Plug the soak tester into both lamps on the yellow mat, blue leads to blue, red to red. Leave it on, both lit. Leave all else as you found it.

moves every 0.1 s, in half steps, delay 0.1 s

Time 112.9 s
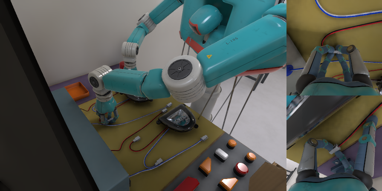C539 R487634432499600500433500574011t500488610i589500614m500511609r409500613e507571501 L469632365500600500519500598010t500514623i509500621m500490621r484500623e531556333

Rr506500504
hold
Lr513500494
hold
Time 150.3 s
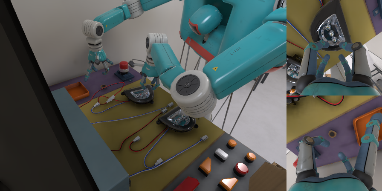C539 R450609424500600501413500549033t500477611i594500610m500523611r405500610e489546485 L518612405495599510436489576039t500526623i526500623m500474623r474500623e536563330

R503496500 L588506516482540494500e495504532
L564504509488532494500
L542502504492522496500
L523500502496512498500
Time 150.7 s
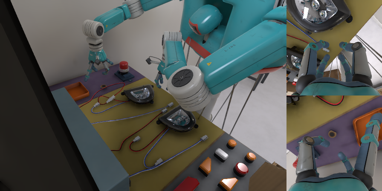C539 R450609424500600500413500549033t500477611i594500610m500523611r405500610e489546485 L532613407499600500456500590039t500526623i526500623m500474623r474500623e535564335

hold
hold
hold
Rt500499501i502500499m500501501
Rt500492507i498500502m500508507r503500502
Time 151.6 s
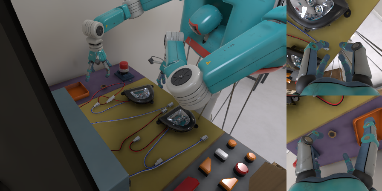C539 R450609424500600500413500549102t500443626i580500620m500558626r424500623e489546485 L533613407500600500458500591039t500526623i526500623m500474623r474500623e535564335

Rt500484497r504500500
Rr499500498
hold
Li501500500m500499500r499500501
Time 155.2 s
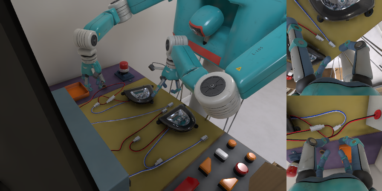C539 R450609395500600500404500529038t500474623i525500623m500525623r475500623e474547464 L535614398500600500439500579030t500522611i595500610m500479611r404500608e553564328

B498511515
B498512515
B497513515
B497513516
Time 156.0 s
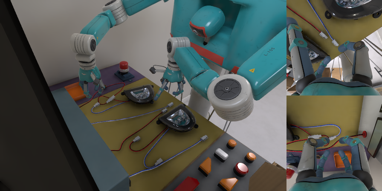C539 R452609383500600500402500520038t500474623i525500623m500525623r475500623e470547454 L536614394500600500431500573030t500522611i595500610m500479611r404500608e561564326

B498517519
R503496497 B498518518
B498518516
B498519517
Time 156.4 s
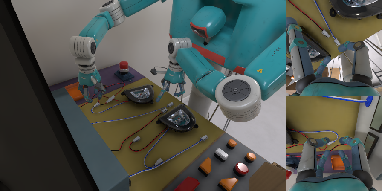C539 R454609376500600500401500514038t500474623i525500623m500525623r475500623e467547448 L537614391500600500428500569030t500522611i595500610m500479611r404500608e565564326

L504496502 B498520516
B498521515
B498521515
B498522513
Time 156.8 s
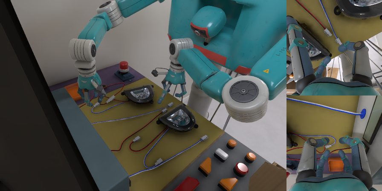C539 R455609371500600500400500510038t500474623i525500623m500525623r475500623e466547443 L538614390500600500425500566030t500522611i595500610m500479611r404500608e569564325

B499523512
B499523512
B499524508
B499524507
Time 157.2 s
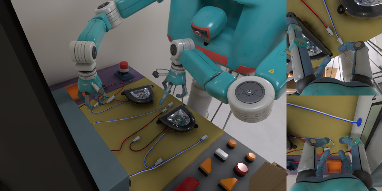C539 R457609368500600500400500507038t500474623i525500623m500525623r475500623e465547440 L539614389500600500423500563030t500522611i595500610m500479611r404500608e572564325

B499524506
B500525505
hold
hold
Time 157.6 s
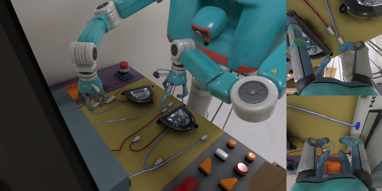C539 R458609366500600500400500505038t500474623i525500623m500525623r475500623e464547438 L539614388500600500421500562030t500522611i595500610m500479611r404500608e573564325

B500526499
B500526501
B500526503
B500526506
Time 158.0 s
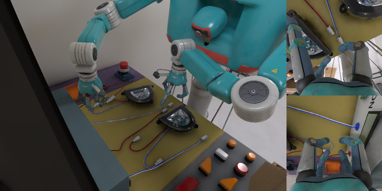C539 R458609366500600500400500505038t500474623i525500623m500525623r475500623e465547438 L539614389500600500421500562030t500522611i595500610m500479611r404500608e573564325

B500526509
B500526511
B501526511
B501527510
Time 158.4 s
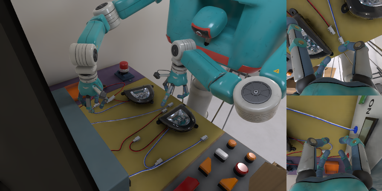C539 R459609362499600500400499502038t500474623i525500623m500525623r475500623e464547434 L540614388500600499420500559030t500522611i595500610m500479611r404500608e576564325

B501527505
B501528505
L501498502 B501528506
B501528505
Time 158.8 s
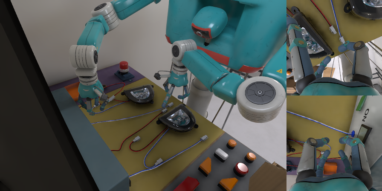C539 R460609361500600500400500500038t500474623i525500623m500525623r475500623e463547433 L540614387500600500419500558030t500522611i595500610m500479611r404500608e577564325

hold
hold
hold
B500500500
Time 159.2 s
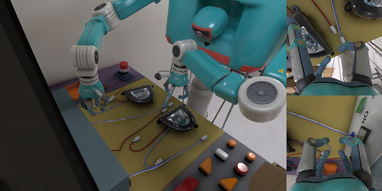C539 R460609360500600500400500500038t500474623i525500623m500525623r475500623e463547432 L541614387500600500419500558030t500522611i595500610m500479611r404500608e578564325

hold
hold
hold
hold
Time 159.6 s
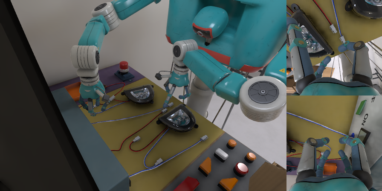C539 R461609360500600500400500499038t500474623i525500623m500525623r475500623e463547432 L541614387500600500418500557030t500522611i595500610m500479611r404500608e578564326

hold
hold
hold
hold
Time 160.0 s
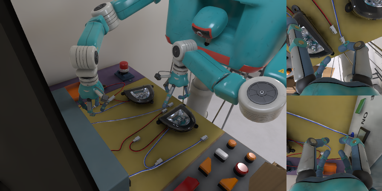C539 R460609360500600500400500500038t500474623i525500623m500525623r475500623e463547432 L541614387500600500418500558030t500522611i595500610m500479611r404500608e578564325

hold
B500500500
hold
hold
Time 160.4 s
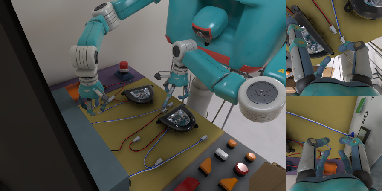C539 R460609360500600500400500500038t500474623i525500623m500525623r475500623e463547432 L540614387500600500418500558030t500522611i595500610m500479611r404500608e578564325

hold
hold
R495496525500508497500 L498498510500506500500
R486496553501516492500 L494498518499512498500
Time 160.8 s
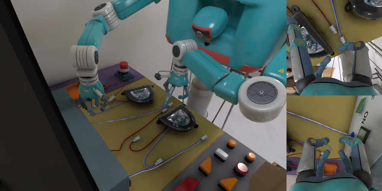C539 R460609362500600500400500502038t500474623i525500623m500525623r475500623e463547434 L540614387500600500419500559030t500522611i595500610m500479611r404500608e577564326

R477496583500522490500 L490496529499518498500
R472496602498524494500 L486494537500524500500
R475496600500522500500 L488494536501524502500
R481494585501518504500 L490496529501518502500
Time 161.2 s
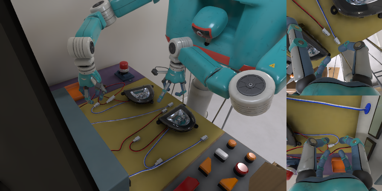C539 R454609381504600499402505518038t500474623i525500623m500525623r475500623e456547454 L537613394500600499430501571030t500522611i595500610m500479611r404500608e572562331

R487494560501512507500 L495496519501514502500
R492496540501508507500 L497496513500510500500
R496498521 L498498507
hold
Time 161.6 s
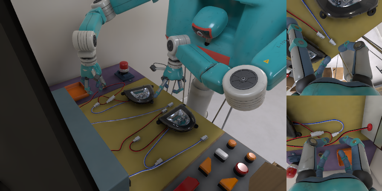C539 R452608391500600499403500525038t500474623i525500623m500525623r475500623e455546463 L536613397500600500435500576030t500522611i595500610m500479611r404500608e570561333

hold
hold
hold
hold
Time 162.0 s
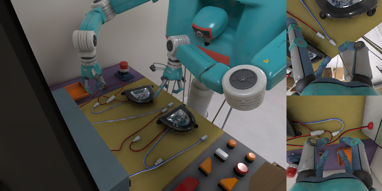C539 R452609391500600500403500525038t500474623i525500623m500525623r475500623e455546463 L536613397500600500435500576030t500522611i595500610m500479611r404500608e570561333

R500498500
hold
hold
hold
Le509514505
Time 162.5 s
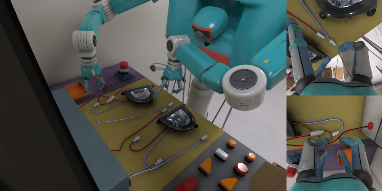C539 R452609391500600500403500525038t500474623i525500623m500525623r475500623e455546463 L536613397500600500435500576030t500522611i595500610m500479611r404500608e570561333

L501496502e523536515
Le530548522
Le534550526
Le534546529
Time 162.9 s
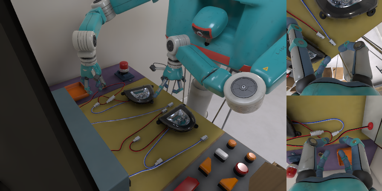C539 R452609391500600500403501525038t500474623i525500623m500525623r475500623e455546463 L536613397500600500435500576030t500522611i595500610m500479611r404500608e576570337

Le527536527
L500498500
hold
hold
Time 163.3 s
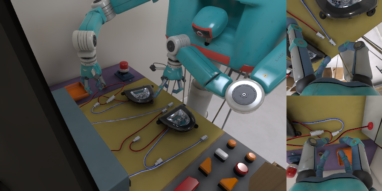C539 R452609391500600500403500525038t500474623i525500623m500525623r475500623e455546463 L536613397500600500435500576030t500522611i595500610m500479611r404500608e579574341

hold
R506500492501490502500 L503520503501502502500e499498493
R509504482501480502500 L501546504501506502500e496490485
R510508474500472500500 L503566503500508500500e490484485
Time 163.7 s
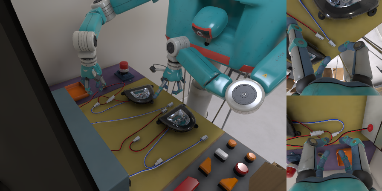C539 R453609389500600500402500518038t500474623i525500623m500525623r475500623e455546461 L536618397500600500437500577030t500522611i595500610m500479611r404500608e578573339

R512508470500468500500 L503574503500508500500e497494493
R516510469500464500500 L506562498500506500500
R515508467500462500500 L512542493501504502500
R515510467500464500500 L512528490
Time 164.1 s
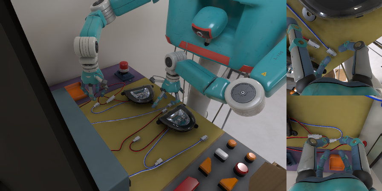C539 R455612382500600500400500492038t500474623i525500623m500525623r475500623e456547454 L537631397500600500440500580030t500522611i595500610m500479611r404500608e579574338

R513516471500468500500 L509520492500502500500
R509534482500478500500 L505518493
R505552491500488500500 L502516496
R503562500
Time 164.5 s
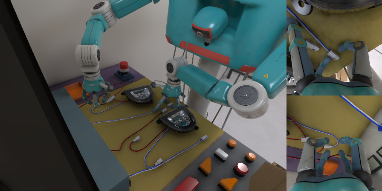C539 R457620377500600501403500475038t500474623i525500623m500525623r475500623e459550448 L538636395500600500441500581029t500522611i595500610m500479611r404500608e581574337

R499558506
R493538513498500501500 Lt500499499i501500499m500502499
R487516519 Lt500497499i499500501m500505498r504500503
R481502524 Lt500496498i496500503m500507497r505500504
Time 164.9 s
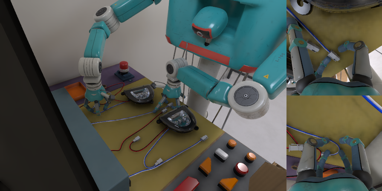C539 R455629379499600500403499474038t500474623i525500623m500526623r475500623e461554449 L538636395500600500441500581027t500520610i594500610m500480610r404500609e581575337

R480500526e498504523 Li494500505r505500504
R480498526m500500501 L501498502t500502501i503500497m500496502r497500498
R481500528 Li502500498
R483504524r497500501 Lt500503502i506500494
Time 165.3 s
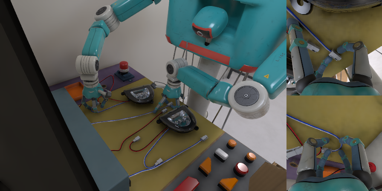C539 R451629384499600500403499474038t500474623i525500623m500526623r477500622e460553453 L539636395500600500441500581025t500520610i594500611m500482610r405500610e581574337

R485508520r496500502 Li504500496
R491512515 Li503500497
R498514510r491500504 Lt500502501i502500498m500498502
R501514507r489500505 Lt500502501m500498502
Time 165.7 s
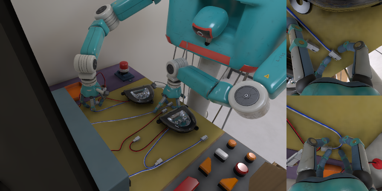C539 R449629386499600500403499474038t500474623i525500623m500525624r482500620e459553455 L539636395500600500441500581028t500521611i594500610m500480610r404500608e581574337

Rr487500506 Li502500498
Rr485500506 Lm500497502
Rm500501499r483500506 Lt500501501
Rr481500506
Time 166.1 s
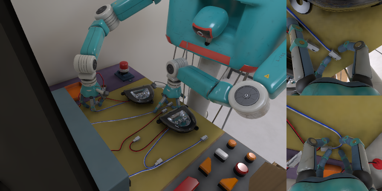C539 R449630386499600500403499474038t500474623i525500623m500525623r482500620e459553454 L539636395500600500441500581028t500521611i594500611m500480611r404500608e581574337

R502508506r480500507
R502496506r478500507 Lt500501501i502500498
R501484507r477500507 Lm500496502
R496486511r479500505
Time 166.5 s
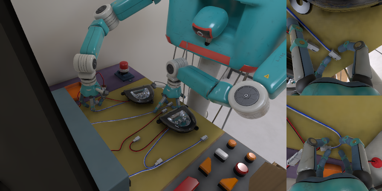C539 R449628386499600500403499474038t500474623i525500623m500525623r470500625e459552455 L539636395500600500441500581029t500521611i594500611m500479611r404500608e581574337

R492492509
R491496508m500502501r507500498 Li502500498
R492496506r514500497 Lm500497502
Rr514500496 Lt500501501
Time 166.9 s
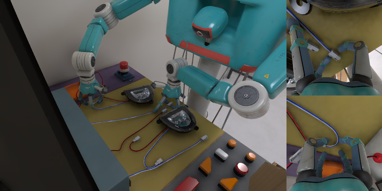C539 R447627388499600500403499474039t500474623i525500623m500526623r466500626e458552457 L538636396500600500441500581029t500521611i593500611m500479611r404500608e581574337

Li502500498
hold
hold
Rm500500501 Li503500497m500497502
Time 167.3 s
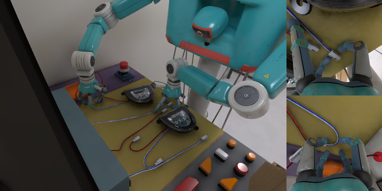C539 R447627388499600500403499474039t500474623i525500623m500527623r474500623e458552457 L538636396500600500441500581029t500521611i593500612m500479611r404500608e581574337

Rm500499500 Li504500497
R500498503498506501500
R499498506495514504500
R500496510492522506500 Lm500497503
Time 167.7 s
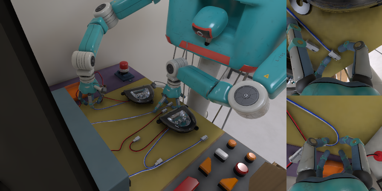C539 R447627389498600498402498479038t500474623i525500623m500525623r474500623e458552458 L538636396500600500441500581029t500521611i596500609m500479611r404500608e581574337

R502496509491528508500
R500496510492530509500
R500496510492530509500m500501500
R500496510491530508500
